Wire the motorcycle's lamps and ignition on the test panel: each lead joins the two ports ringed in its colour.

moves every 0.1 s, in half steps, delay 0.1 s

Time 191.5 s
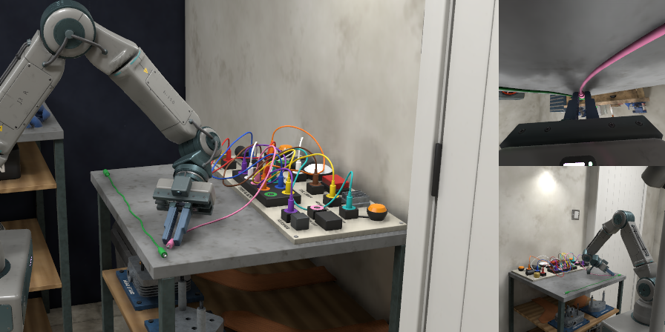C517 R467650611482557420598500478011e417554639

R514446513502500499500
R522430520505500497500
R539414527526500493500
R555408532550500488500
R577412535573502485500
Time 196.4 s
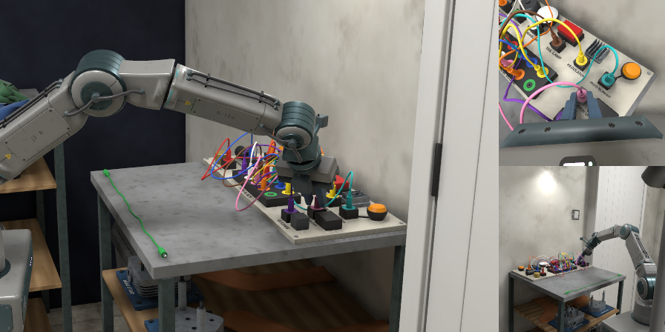C517 R538641647523581553592500460018e438574610

R483452468
R479436455
R469416440
R458402432498498501500
R444400423491494505500
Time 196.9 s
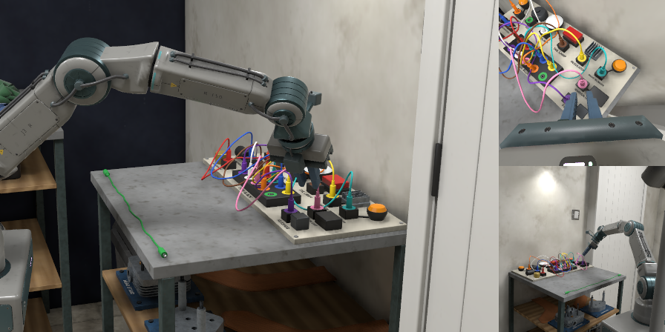C517 R532625636524581553592500460018e432568607

R431412423478488509500
R412448431455476517500
R395484440432466522500
R388516450419460522500
R388532452414458517500
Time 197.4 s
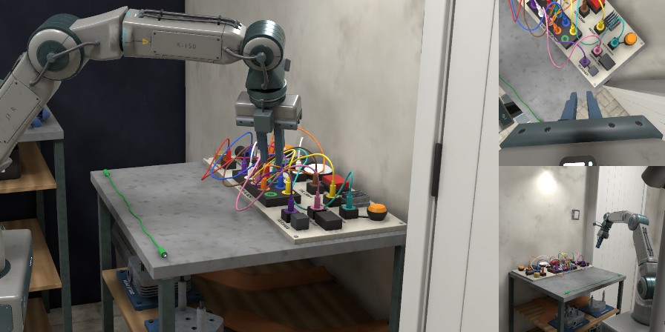C517 R512611618506597524597499478018e421558609

R391542455411458510500
R392546457410458504500
R394550460411456497500
R395554462414456490500
R401562466418460486500
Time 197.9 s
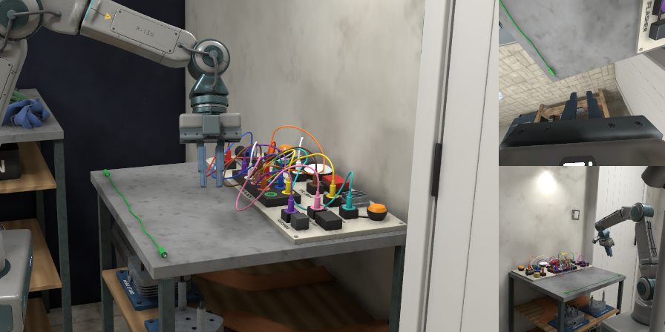C517 R484622607508587452599499515018e399544625

R408568471428464483500
R430572478452474486500
R450568485478484493500
R473556491
R487542496498500501500
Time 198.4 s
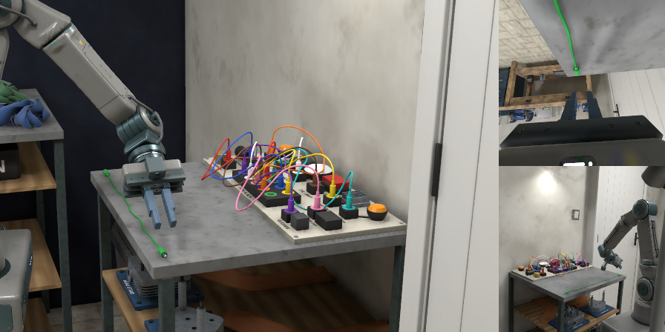C517 R465640600531558424593500538018e389541630

R495522498
R497510499500500500500
hold
R500500500
hold
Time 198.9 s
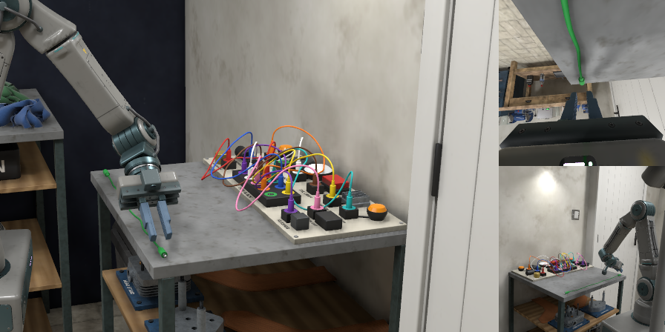C517 R464643600531557424593500537018e391541630

hold
hold
R504510500
R504522500
R504530500
R502530499
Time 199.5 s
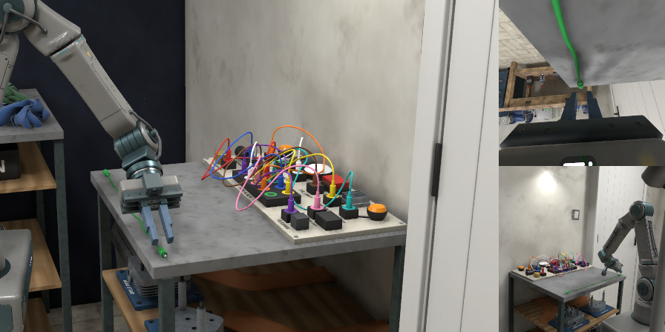C517 R465646600530557424593500537018e395543631

R500524500
R500516500
R500506500
hold
hold
R500502500500500500482
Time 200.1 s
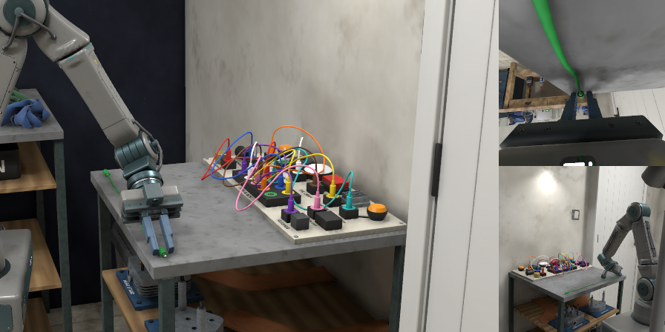C517 R465650600530557424593500537018e398544631

hold
R502502499
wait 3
R505490502
R510474506
R518452513503500501500
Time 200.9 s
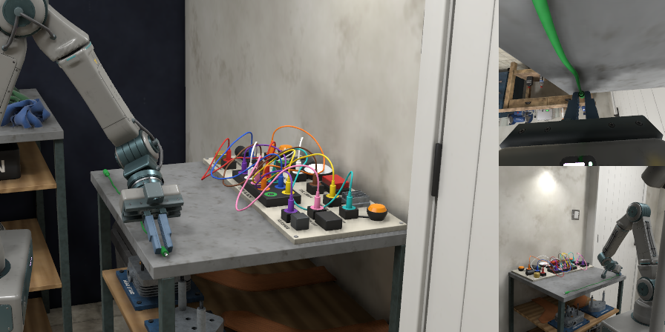C517 R466649600530557424593500537011e398544631

R524436521506500503500
R536422531525500509500
R548416540546500519500
R560422550567500526500
R568434562576500530500
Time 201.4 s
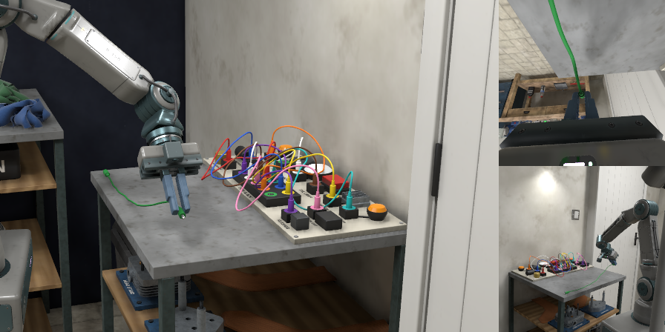C517 R475631608524575438593501537011e387540629

R573450572581504530500
R575462580583510529500
R570476583583524525500e601540457
R561484583580538519500e591544453
R553492585577548514500
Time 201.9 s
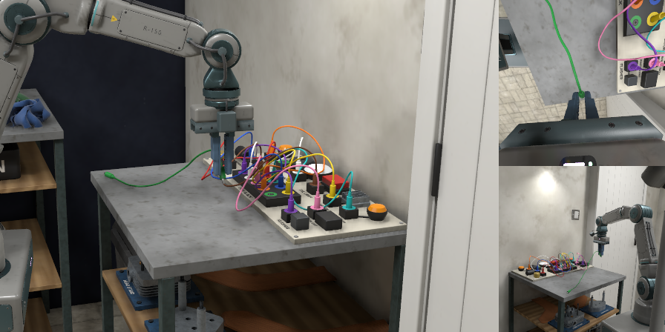C517 R494619629499600508598499522011e407548620

R550498591577552510500
R546506602569556503500
R544516610557558497500
R544534610536556495500
R546554598515552499500
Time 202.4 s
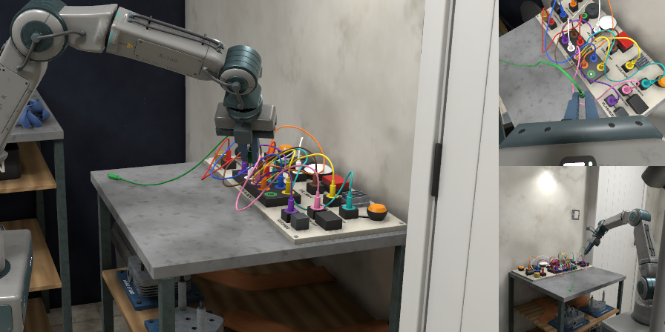C517 R505619652512583555598500479011e412551616

R541568571503534501500
R532570544500516500500
R522560520
R513542511
R505522506
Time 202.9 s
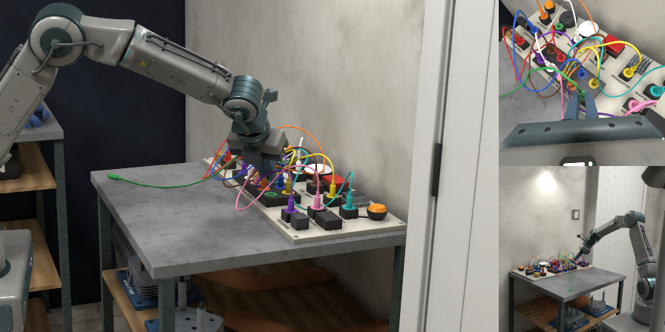C517 R514634665523581554592500460011e419555620

R501510502
hold
hold
hold
R502508499
R504516500498500501500
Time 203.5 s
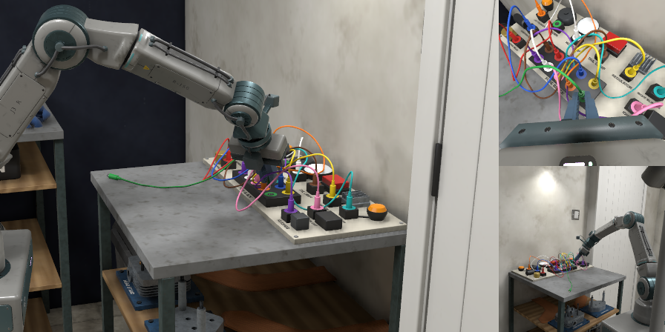C517 R514636666523581554592500460011e420556620

R504522500
R500520500
R497520499
R499522498
R500526500
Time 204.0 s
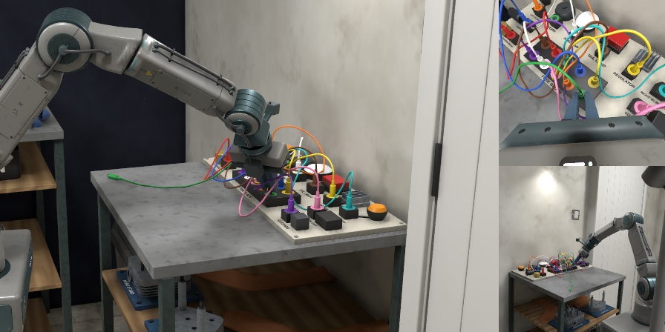C517 R515640666523581554592500460011e421557619

R500530500
R500530500
R499528498
hold
hold
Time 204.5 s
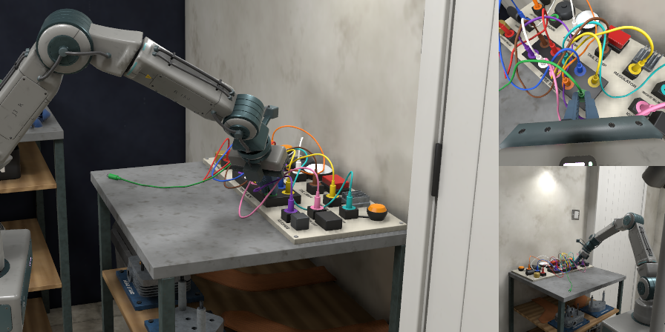C517 R515641666524580555592499460011e422557619

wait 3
R500516500
R500506500
R500502500
R500500500497500504510
R499498498499500503508
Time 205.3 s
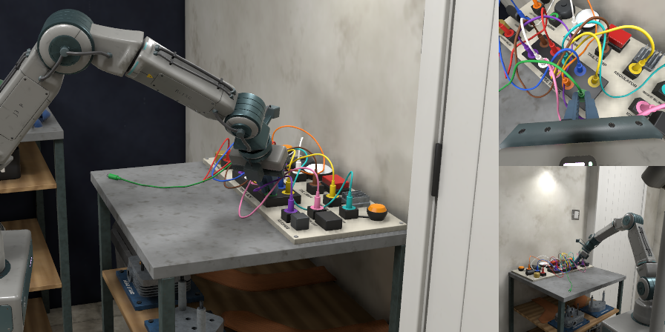C517 R515641666523581553592501460015e422557619

hold
hold
hold
R496490493
R492476484
R485454472
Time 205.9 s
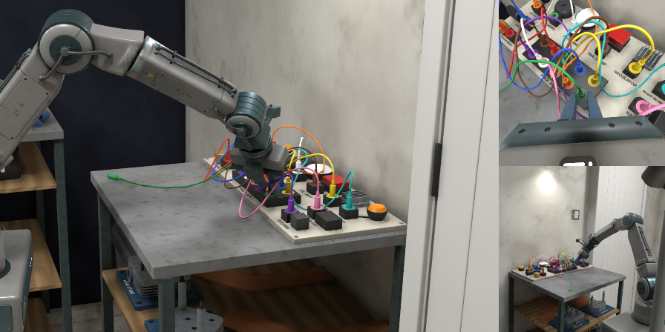C517 R514640665522582553592501460018e420556619

R478436462
R464416456
R447406455498502501500
R425410476493510504500
R408428505482522509500
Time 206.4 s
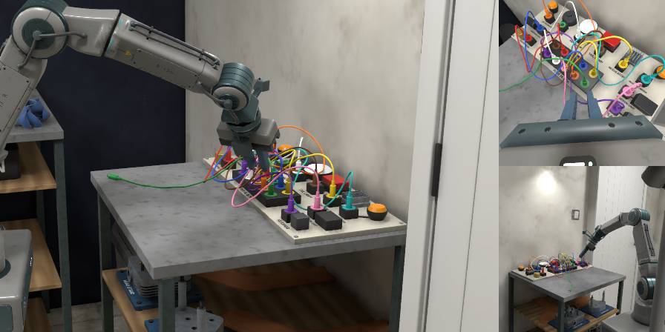C517 R505621655523582552591501459019e404547619

R400460538469538518500
R403488557460552527500
R407506568458560537500
R408512570459564542500
R406518571460568550500
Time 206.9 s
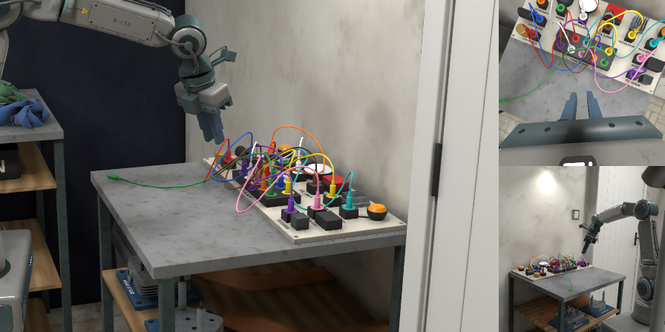C517 R483614664519596522572502431019e388541629

R404522575465570554500
R406526576474568559500
R406528576482568561500
R408530575490568564500
R408532575498568566500
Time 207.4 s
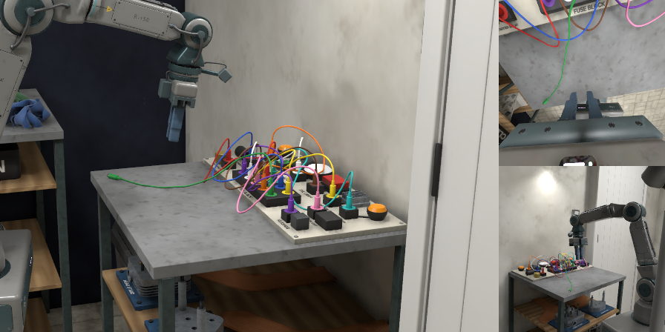C517 R457620684471596496514500401019e402546641

R410534574507568566500
R412536573514568562500
R415542571518564556500
R416550568521558550500
R427558560520540535500
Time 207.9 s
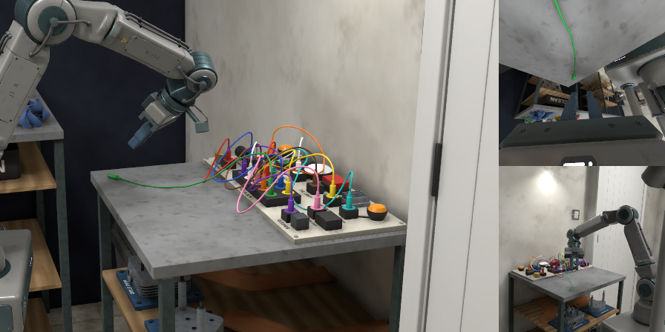C517 R434629702433568530458499409019e407549641

R443560547511522517500
R466552529505508506500
R481542515
R494526505
R499512503
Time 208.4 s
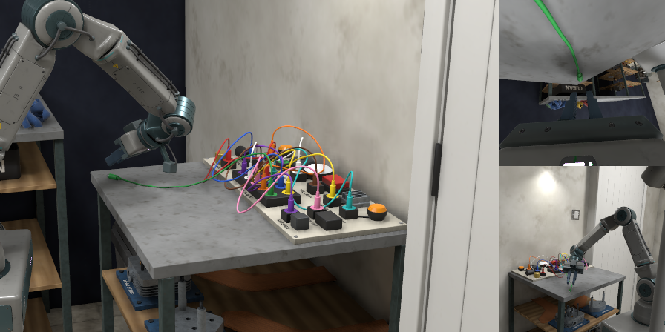C517 R423642710431557544446500416019e411551643

hold
hold
hold
R502510499499500498500
R502522499
R502530499
